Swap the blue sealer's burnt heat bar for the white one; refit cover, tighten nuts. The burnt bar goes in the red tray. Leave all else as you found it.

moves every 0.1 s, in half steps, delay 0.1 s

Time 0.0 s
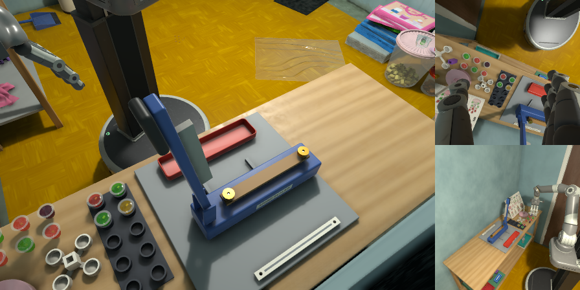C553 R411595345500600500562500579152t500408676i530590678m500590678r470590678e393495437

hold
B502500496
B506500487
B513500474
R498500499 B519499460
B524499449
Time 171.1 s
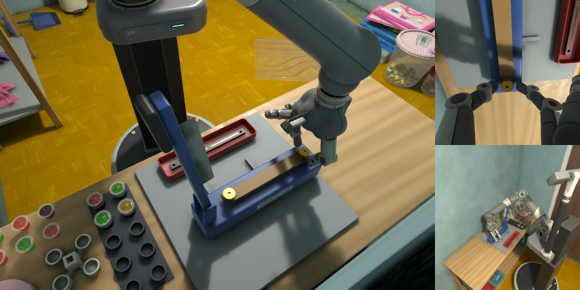C553 R554642350498600503456496590037t500469676i530625657m500528678r470624657e472524365

hold
Rt500503500m500498500
Rt500505500m500496500
hold
Rt500504500m500496500
Rt500504500m500496500
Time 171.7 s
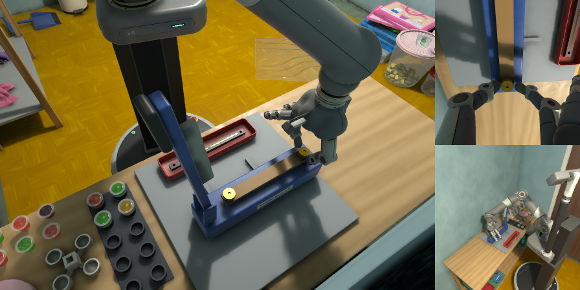C553 R554642350498600503455496589030t500472676i530625657m500525678r470624657e472524365

Rt500504500m500496500
Rt500504500m500496500
Rt500499500m500496500
Rt500504499i500498501m500494498r500499501
Rt500510497i500495505m500486495r500493506
Rt500515494i500493506m500480491
R498500499500514500500i500492506r500492506
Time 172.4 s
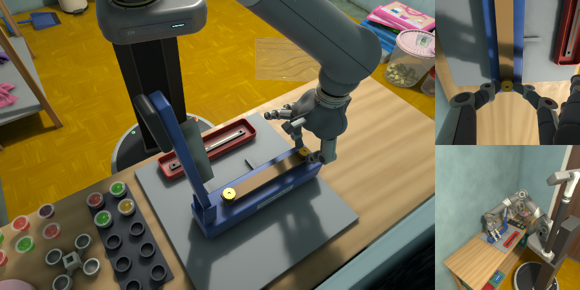C553 R554642350498600503455496589022t500476676i530622659m500520678r470622659e472524365

R499498502500528500500t500515495i500492506m500479492r500492506e497500498
R499498502500536500500i500492506r500492506
R499498502500536500500i500492505m500480492r500492505
R499498502500536500500i500492505r500492505
R499498502500536500500i500492505r500492505
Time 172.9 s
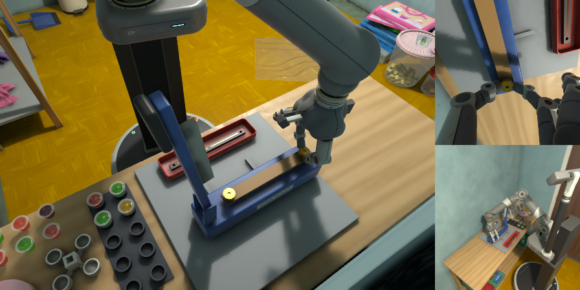C553 R554642350499600504478496597020t500477676i530611668m500520677r470610668e471524365

R499498502500536500500i500492505r500492505
R499500502500538500500i500492505r500493504
R499498502500538500500
R499498502500534500500
R499500502500522500500
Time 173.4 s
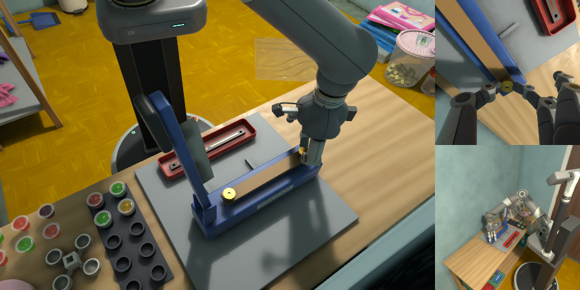C553 R554642350500600503513497599020t500477676i530599675m500520677r470599675e472522367

Ri500500499r500498501
hold
R497500501502502501500i500499500
Ri500497501
R500500500500500500500
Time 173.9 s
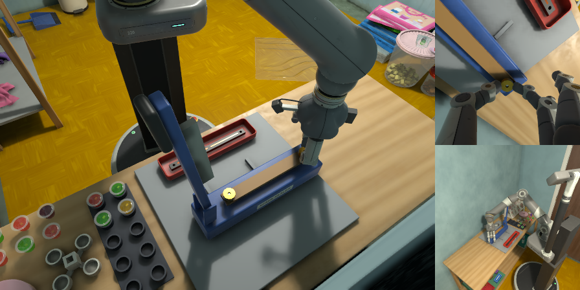C553 R555642350501600503522497598021t500476676i530598675m500520677r470597676e472521367

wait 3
Rt500513495m500482493
Rt500506498m500492497
Rt500499500m500501500
Rt500498500m500502500
Rt500497500m500502500
Rt500496500m500503500
Rt500494500i500511494m500506500r500510494
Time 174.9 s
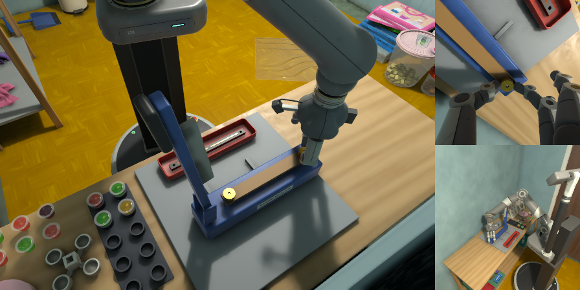C553 R555642350501600503522497598026t500474676i530595676m500523678r470597676e472521367

Ri500517491r500516490
Rt500497500i500517490r500520487
Ri500515490r500516489
Ri500513490r500512491
R497498501500490500500r500507494
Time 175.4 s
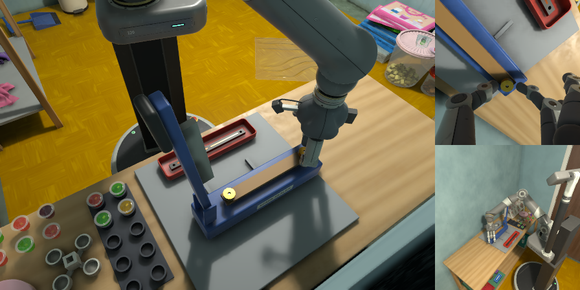C553 R555642350501600503522497598036t500469676i530613666m500528678r470617663e472521367

R497498501502476501500i500507495r500504496
R497500501502468501500i500504497
R500502500500464500500r500502499
R500500500500464500500
R499500502500464500500i500502498
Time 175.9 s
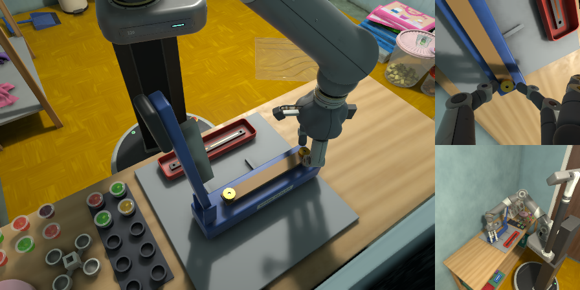C553 R554642350500600504499496600036t500469676i530623658m500528678r470624657e472522366

R499500502500464500500i500504496
R500500500500464500500
R500500500500464500500
R498500499500464500500
R498500499500476500500
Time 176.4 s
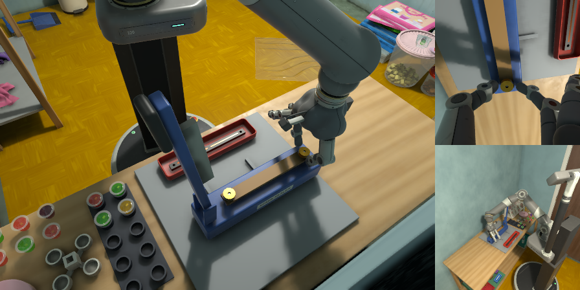C553 R554642350498600504462496592036t500469676i530622659m500528678r470625657e472523365

hold
hold
R500498500500500500500t500502500i500503497m500499501
Rt500505500m500496501
R500500500
Rt500505500m500494500
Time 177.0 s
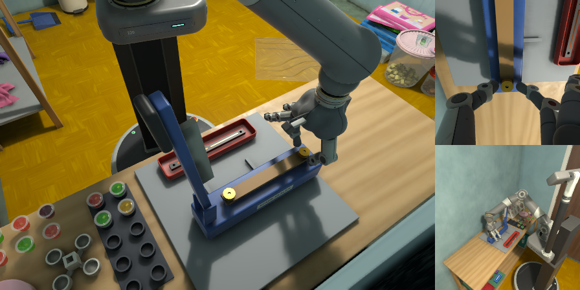C553 R554642350498600504455496589036t500470676i530622660m500528678r470625657e472523365

Rt500505500m500494500
Rt500505500m500494500
Rt500500499m500494500
Rt500505498i500503497m500493497r500499501
Rt500510496i500499500m500485493r500495504
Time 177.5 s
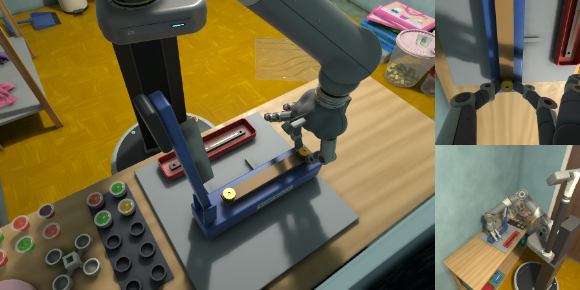C553 R554642350498600504455496589024t500474676i530621660m500521679r470625657e472524365

Rt500516494i500495504m500478490r500493506
Ri500493505r500493506
R500498500500512500500t500515495i500494504r500492506
R500498500500526500500i500497502r500492506e498500499
R500498500500534500500i500499500r500492506
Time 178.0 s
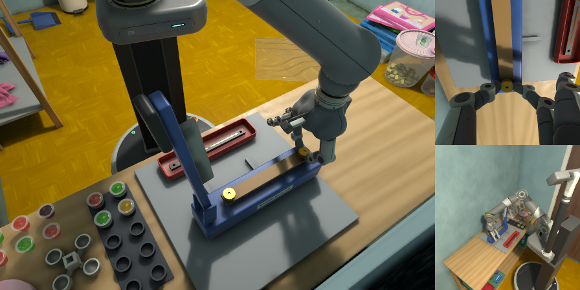C553 R554643350498600504458496591021t500476675i530609670m500520678r470617664e472524365

R500498500500538500500r500492505
R500498500500538500500r500492505
R500498500500536500500
R500498500500536500500r500494503
R500498500500538500500
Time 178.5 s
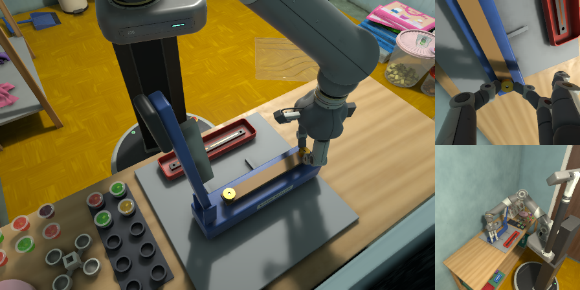C553 R554642350499600504493496600022t500476676i530602674m500521678r470605672e472523366

R499498502500538500500r500495502
R499498502500538500500r500495502e499496502
R496498502500526500500
R494498501500510500500r500496502
hold
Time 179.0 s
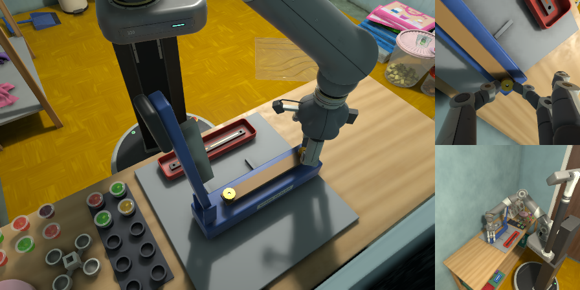C553 R555642350501600504522496598021t500476676i530602674m500520678r470597675e472521367

hold
R500498500
hold
R497498501
hold
R500500500
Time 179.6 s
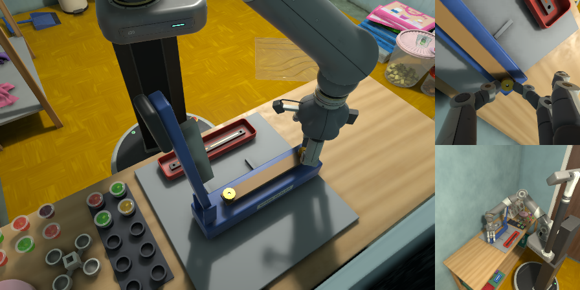C553 R555642350501600504522496597021t500476675i530602674m500520678r470595676e472521367

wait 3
Rt500512496i500506497m500482493
Rt500505499i500502499m500492498
Rt500499500i500499500m500501500
Rt500498500m500502500
Rt500497500i500498501m500503500
Rt500496500m500503500
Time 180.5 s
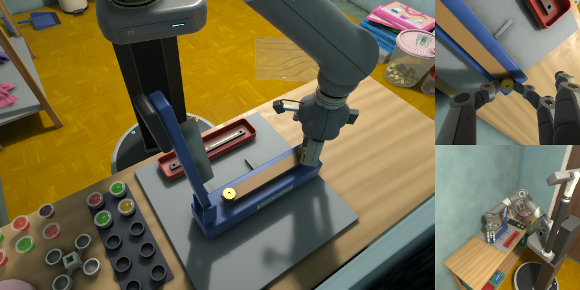C553 R555642350501600504522496597025t500474676i530602674m500522678r470595676e473522367

Rt500494500i500510494m500507500r500512494
Rt500496500i500515490r500517491
Ri500516488m500504500r500521487
Ri500511491r500516489
Ri500509493r500513490
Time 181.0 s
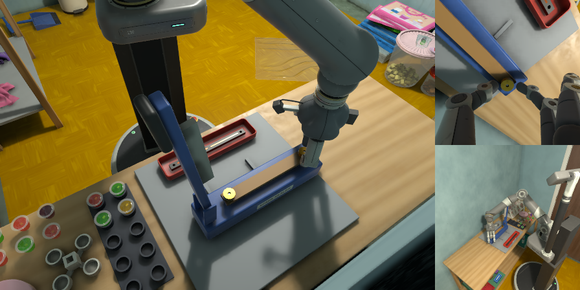C553 R555642350501600504522496597037t500469676i530616665m500529678r470613666e473522367

R497498501500488500500i500509492r500509493
R496498502500474500500i500505496
R496500502500466500500i500503497
R497500501500464500500r500501499
R498500499500464500500
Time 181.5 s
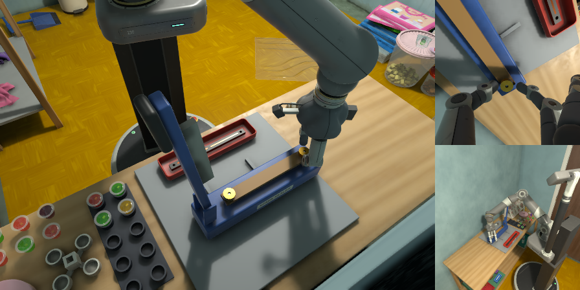C553 R554642350500600504502496600037t500469676i530623658m500529678r470624657e472522366

R498500499500464500500i500501499
R499500502500464500500
R500500500500464500500
R500500500500464500500
R500500500500466500500
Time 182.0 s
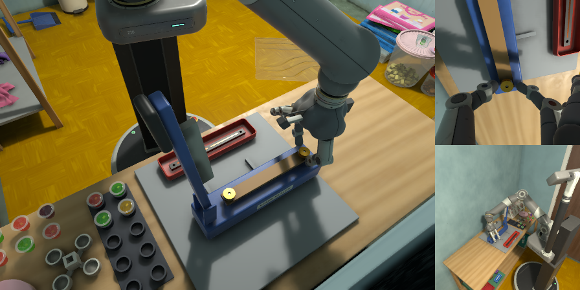C553 R554642350499600504471496596037t500469676i530624657m500529678r470625657e472523366

R500500500500476500500
hold
hold
Rt500503500m500497500
Rt500505500m500495500
Rt500505500m500495500
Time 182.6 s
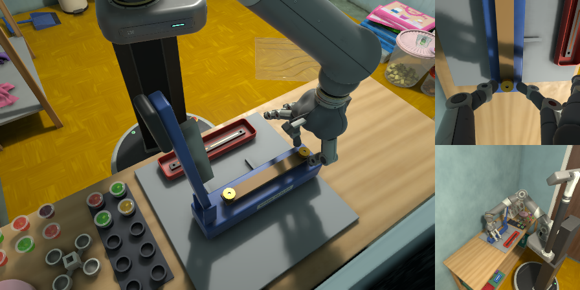C553 R554642350498600504455496589036t500469676i530624657m500528678r470625657e472524365

Rt500505500m500495500
Rt500505500m500495500
Rt500505500m500495500
Rt500500499m500495500
Rt500505498i500499501m500493497r500498501
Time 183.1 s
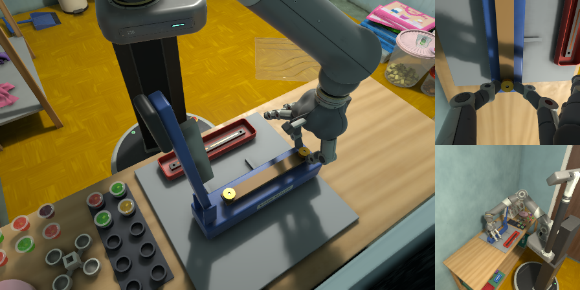C553 R554642350498600504455496589023t500475676i530624657m500521679r470625657e472524365

Rt500510496i500494505m500485494r500495504
Rt500516494i500493506m500479490r500493506
Ri500492506r500492506
R500498500500512500500t500515495i500492506m500479492r500492506
R500498500500528500500i500492506r500492506e498500499
R500498500500536500500i500492505r500492505
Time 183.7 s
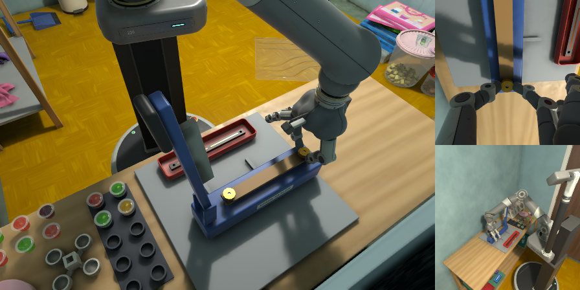C553 R554643350498600504458496591020t500476675i530615664m500520677r470615664e472523365

R499498502500536500500i500492505r500492505
R499498502500536500500i500492505r500492505
R499498502500538500500i500492505m500479491r500492505
R499498502500538500500i500492505r500492505
R499500502500538500500i500493503r500493504
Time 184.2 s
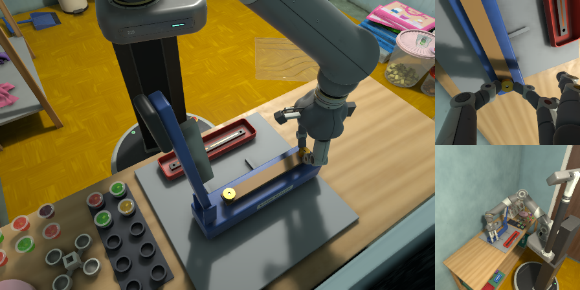C553 R554642350500600504491496600021t500476676i530603672m500520678r470604672e472522366

R500500500500538500500
R500498500500536500500
R499498502500524500500i500498501
hold
R499500502500504500500
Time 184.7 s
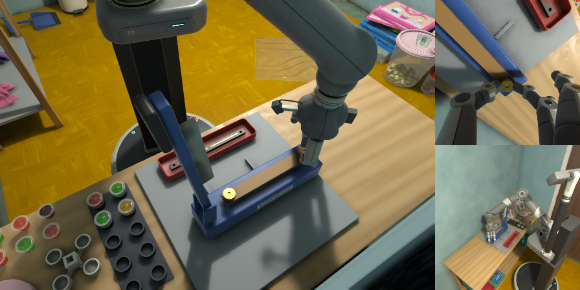C553 R555642350501600504521496598021t500476676i530596675m500520678r470597676e473521367

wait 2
Rt500513496m500482493
Rt500505498m500492497
Rt500499500m500501500
R497500501t500498500m500502500
Rt500497500m500503500
Rt500496500m500504500
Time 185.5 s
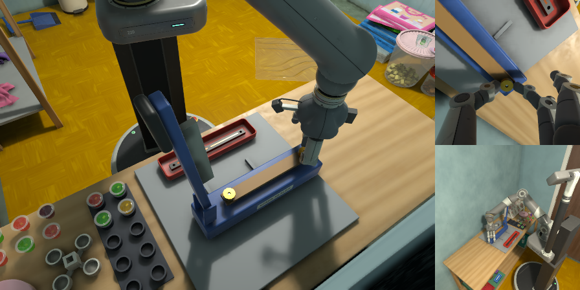C553 R555642350501600503522496597024t500474676i530595676m500522678r470597676e473520367

Rt500493500i500512494m500507500r500511494
Rt500495500i500519489r500516490
Rt500497500i500520488r500516490
Ri500516489r500515489
Ri500512491r500513490
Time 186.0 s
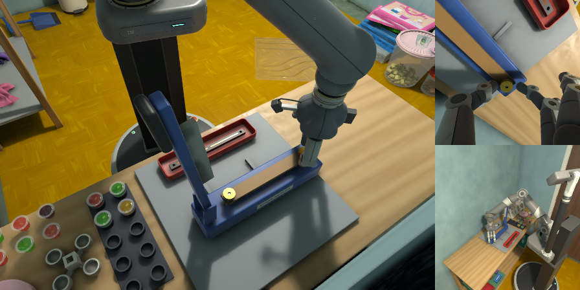C553 R554642350501600504523496597039t500468676i530611667m500529678r470611668e472520367

R500490500i500508493r500510492e494500499
R500478500i500505496
R497468498499496502500
R493462496499490506500i500501499r500501499
R483468489497480508500
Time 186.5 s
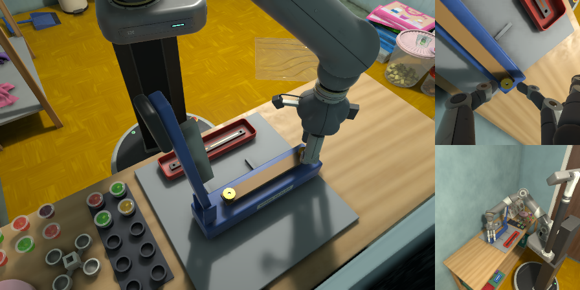C553 R554638350500600503521497598039t500467676i530625657m500530678r470624658e471519368

R473480483497472512500i500500499
R465492481496468514500i500504496
R466498479496468514500i500505496
R466500479496468514500
R464500478493468515500
